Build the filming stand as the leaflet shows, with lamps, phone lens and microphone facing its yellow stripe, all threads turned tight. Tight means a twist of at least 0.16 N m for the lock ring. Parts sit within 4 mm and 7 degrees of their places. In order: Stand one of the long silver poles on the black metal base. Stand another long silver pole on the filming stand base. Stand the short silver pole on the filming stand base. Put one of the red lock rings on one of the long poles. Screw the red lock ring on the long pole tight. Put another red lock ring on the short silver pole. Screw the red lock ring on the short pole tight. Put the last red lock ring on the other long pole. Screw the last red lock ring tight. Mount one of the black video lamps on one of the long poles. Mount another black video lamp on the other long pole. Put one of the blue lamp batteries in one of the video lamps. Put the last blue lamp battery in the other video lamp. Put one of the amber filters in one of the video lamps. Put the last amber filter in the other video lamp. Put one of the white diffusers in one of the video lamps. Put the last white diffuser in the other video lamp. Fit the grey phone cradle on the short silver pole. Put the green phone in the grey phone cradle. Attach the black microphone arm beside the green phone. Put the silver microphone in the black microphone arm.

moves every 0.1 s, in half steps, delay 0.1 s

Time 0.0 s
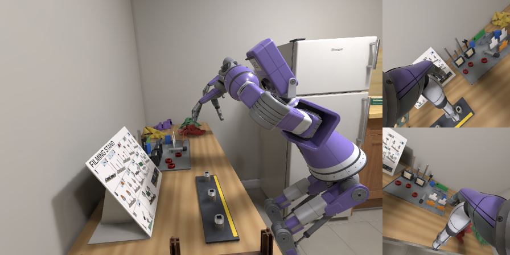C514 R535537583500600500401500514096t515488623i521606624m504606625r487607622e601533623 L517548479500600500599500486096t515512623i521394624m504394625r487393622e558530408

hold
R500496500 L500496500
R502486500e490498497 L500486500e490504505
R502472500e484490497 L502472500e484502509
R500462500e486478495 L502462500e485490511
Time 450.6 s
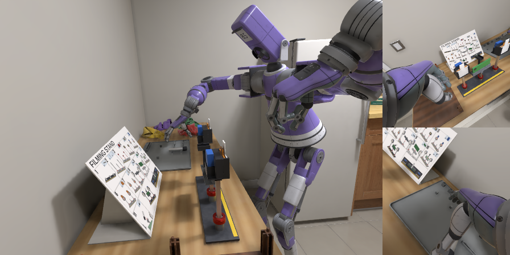C514 R477591542504600496405503470096t515475616i521618617m504619618r488619614e531519616 L551529361502597526600500494013t515467624i524440626m506439625r490460566e619510395

R477556587505526505500
R485552560503518503500
R491536531503510503500
R497518512
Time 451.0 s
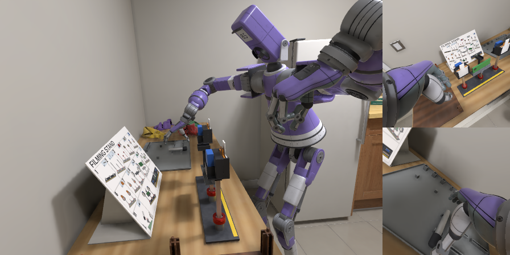C514 R472603560501600499401501488096t515475616i521618617m504619618r488619614e535521619 L551529362502597526600500494013t515467624i524440626m506439625r490460566e619510395

hold
hold
hold
R500514498e490498492
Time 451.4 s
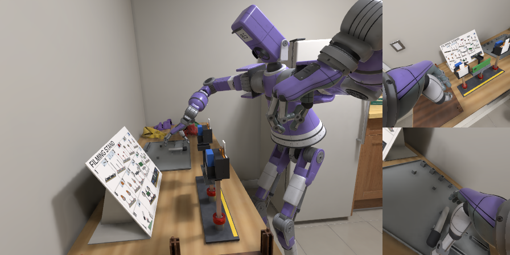C514 R472605561500600500401500490096t515475616i521618617m504619618r488619614e535521619 L551529361502597526600500494013t515467624i524440626m506439625r490460566e619510395

R501530496
R498536498
R502534500
R502522500
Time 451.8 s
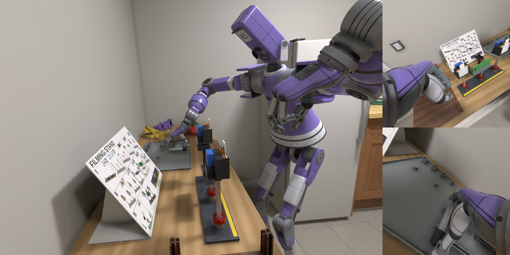C514 R472611561500600500401500489096t515475616i521618617m504619618r488619614e532522617 L551529361502597526600500494013t515467624i524440626m506439625r490460566e619510395

hold
hold
Rt500502501i500498502m500497502r500498502
Rt500509505i500492505m500492505r500492505
Rt500512507i500488507m500488507r500488507
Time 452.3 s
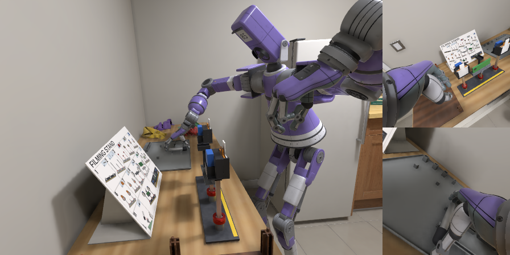C514 R472613561500600500401500489096t515475616i521618617m504618618r488619614e531523616 L551529361502597526600500494013t515467624i524440626m506439625r490460566e619510395

Ri500487507m500488506r500487506
Rt500503502i500494503m499500500r500494503
Rt500501499i500500499m500499499
Rt500507501i500499499m500497499
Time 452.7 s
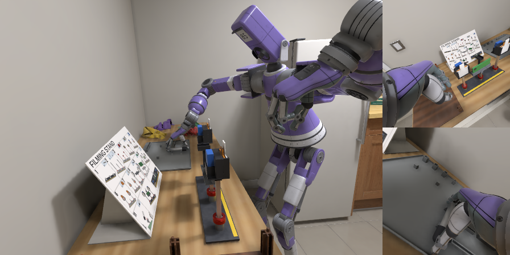C514 R472612561500600500401500489096t515482621i521605624m504612624r488606621e532523616 L551529361502597526600500494013t515467624i524440626m506439625r490460566e619510395

Rt500510502i500497500m501494501
hold
R500494500t499513503i500491504m501486504r500495500
R500486500m500484504r500493500
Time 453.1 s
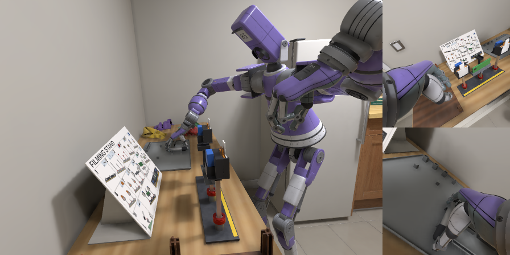C514 R472613561500600500401500489096t516487622i521603624m504613622r488606621e531523616 L551529361502597526600500494013t515467624i524440626m506439625r490460566e619510395

R498474500t498511503m500483504
R498470500i499498500
R500478498t498513503i499502500m502484503
hold
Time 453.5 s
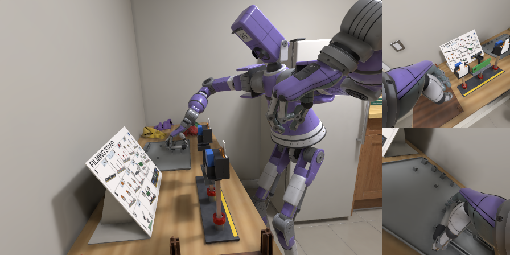C514 R472608561500600500401500489096t515486622i521595627m503612624r488600621e533522618 L551529361502597526600500494013t515467624i524440626m506439625r490460566e619510395

R500498502
Rm501487503
R500500500
R500496500t498512502m501485502
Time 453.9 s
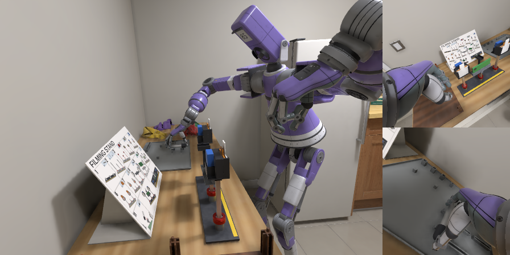C514 R472607561500600500401500489096t515488622i521598627m504614624r488600621e533521618 L551529361502597526600500494013t515467624i524440626m506439625r490460566e619510395

R500472500i500499500m501483502
R500442500t498506501i500502500m502486502
R500412498t497503500i500504499m502487502
R501396494t497501500i500505499
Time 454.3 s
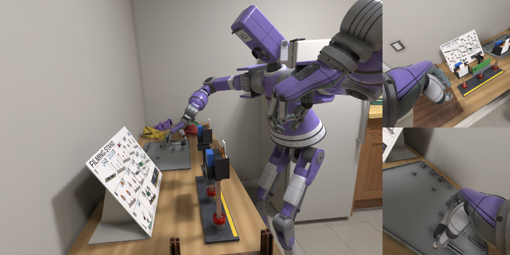C514 R472601561500600500401500489096t515489623i521598626m504615623r488599621e535520620 L551529361502597526600500494013t515467624i524440626m506439625r490460566e619510395

R505394479t498500500m501487503
R511408461t499502501i499500500m501485503
R516420438t500509502i499495501m500485502
R520432416t500515503i499494501e454482465
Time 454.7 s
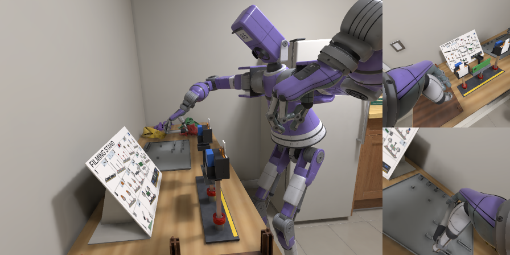C514 R473580557499600500401499490096t514484621i521602625m505612624r488599621e538517622 L551529362502597526600500494013t515467624i524440626m506439625r490460566e619510395

R524442399500498500500t500516503i499496501m501487502e440474448
R528450390m501486503e432474430
R530456390t498507501i500501500m502485503e433474422
R531454388t497503500i500502499
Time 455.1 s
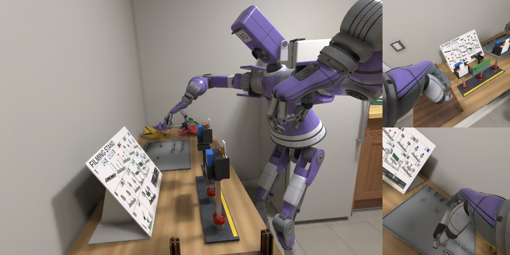C514 R478567537499600500401499489096t516490623i521598626m504616623r488599621e527512612 L551529361502597526600500494013t515467624i524440626m506439625r490460566e619510395

R530456390500498500500t497501500i500504499m502484503
R531456388t497501500m501485503
R531454388500498500500t498501500m501487503e456468394
R531454388e465462388
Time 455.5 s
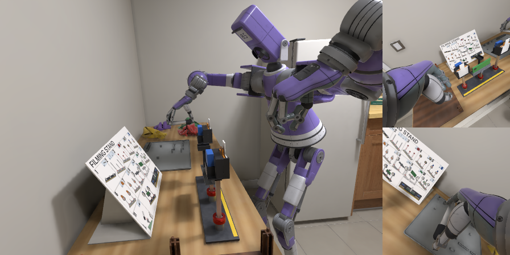C514 R484558513499600500401499488096t514487622i521602625m504614623r488599621e514507592 L551529361502597526600500494013t515467624i524440626m506439625r490460566e619510395

R530456390500498500500t499507502i499497501m501484503e476464386
R530454390t499512503i499494502m501483503e486464386
R530456390
R530456390500498500500t499515503i499498501m501485502
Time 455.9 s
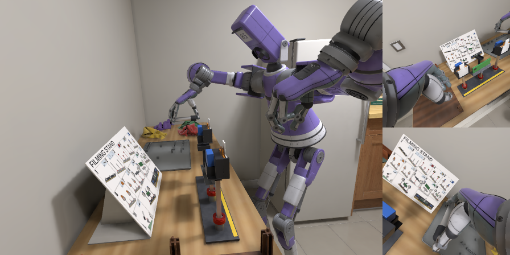C514 R491548490499600501401499487096t514485622i521600626m504612624r488599621e508499568 L551529361502597526600500494013t515467624i524440626m506439625r490460566e619510395

R530456390
R531454388t499513503i499501500m501487502e521474388
R530456390500498502500t499510502e533472388
R530456390e541474396
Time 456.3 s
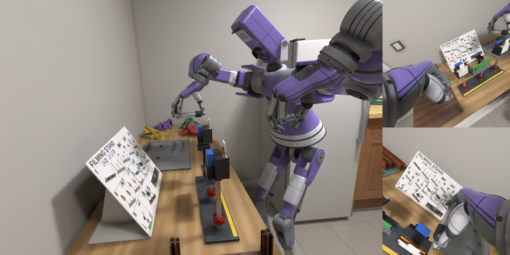C514 R497539466500600501401500486096t515488623i521598627m504615623r488599621e510494544 L551529361502597526600500494013t515467624i524440626m506439625r490460566e619510395

R530456390e549480396
R530460392t498508501m501484503e557488398
R526470401498498502500t498507501i500501500e559492407
R523490415t498506501i500502500e556502420
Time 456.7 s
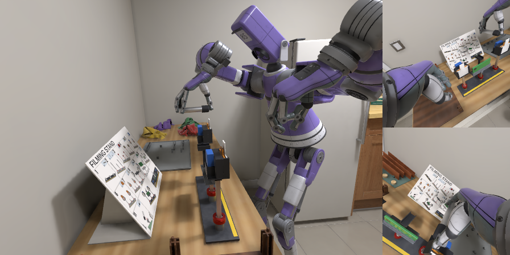C514 R503529443499600501401500486096t515489623i521599626m504615623r488599621e521489521 L551529361502597526600500494013t515467624i524440626m506439625r490460566e619510395

R517510432t498504500e547512437
R514528446
R508550465i499502500m502485503
R502566480t498503500i499502499
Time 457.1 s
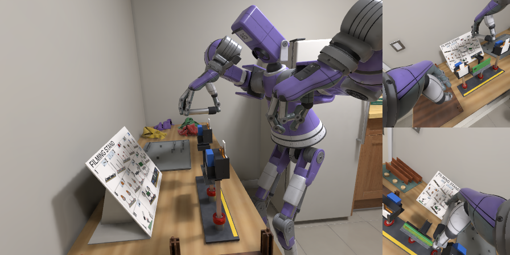C514 R508531427499600501401500485096t515489622i521600626m504615623r488599621e531492506 L551529361502597526600500494013t515467624i524440626m506439625r490460566e619510395

R500582492t497507501i499498500m501481503
R500590498t498509502i499497501m501480503
R500578500t498511502m501482502
R500556500t499512503i500502499m501484502e492538500
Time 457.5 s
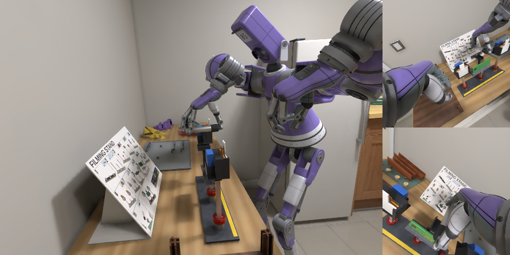C514 R508547424499600501401499485096t514487622i521597627m504613624r488599621e530501504 L551529361502597526600500494013t515467624i524440626m506439625r490460566e619510395

R500532500t499513503m501485502e496524499
Re498510500
Ri499504499m501484502
hold
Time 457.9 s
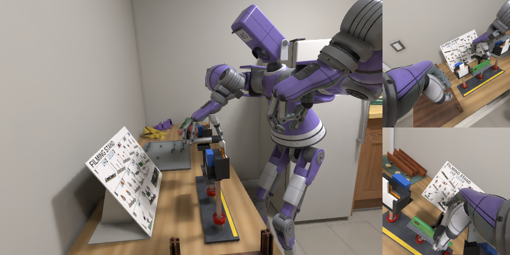C514 R508555424499600501401499485096t514487622i521595627m504613624r488599621e529506504 L551529361502597526600500494013t515467624i524440626m506439625r490460566e619510395

Rm501485503
Ri500501500
R500502500
R500504500t499511502m501482502
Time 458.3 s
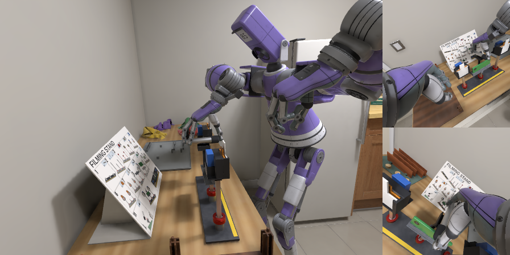C514 R508555424499600501401499485096t514488622i521599626m504614624r488599621e529506504 L551529361502597526600500494013t515467624i524440626m506439625r490460566e619510395

R500506500
R500506500
R500508500i499499500m501484502
R500508500
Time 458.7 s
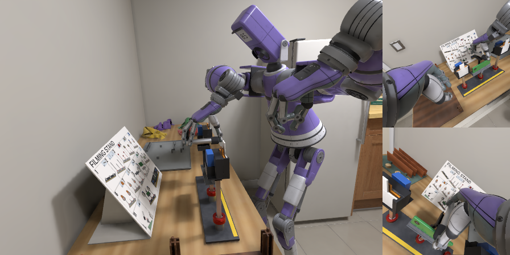C514 R508556424499600500401499485096t515488622i521599626m504614624r488599621e529507504 L551529361502597526600500494013t515467624i524440626m506439625r490460566e619510395

R502508500502500500500
R502510500
R502510498e501516496
R500510500e498520498
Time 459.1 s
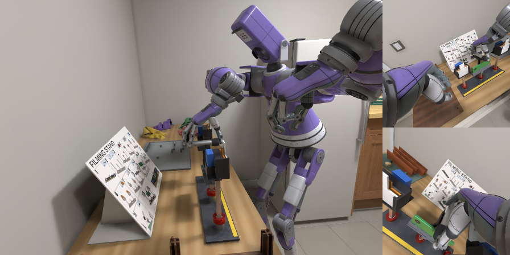C514 R508558424499600501401499485096t515488622i521598626m504614624r488599621e529508504 L551529361502597526600500494013t515467624i524440626m506439625r490460566e619510395

R500510500m501483503e498516500
hold
hold
hold
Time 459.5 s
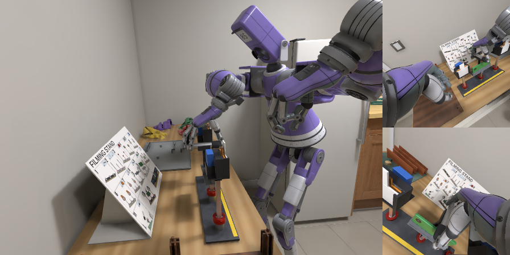C514 R508560424499600501401499485096t515488622i521598626m504614624r488599621e529511503 L551529361502597526600500494013t515467624i524440626m506439625r490460566e619510395

hold
Rt499506501m501491502
Rt500501500m500499500
Rt500499500i500501500m500501500r500501500
Rt500498499i500502500m500501499r500502500
Rt500498499i500502500m500501499r500503500
